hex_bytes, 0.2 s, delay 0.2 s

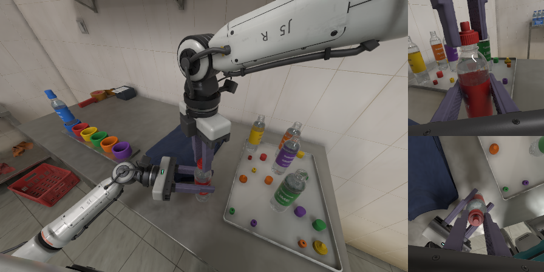R -4 303 245, 0 100 0, 56 0 -83, 30. L 20 397 245, 98 17 1, 1 0 -100, 48. Base. Head 14 40. Camera 506, 0 64 77, 100 0 0

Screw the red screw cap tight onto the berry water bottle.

80D7FF8018067FA9E5FEA800800800800800800A64800800800800800
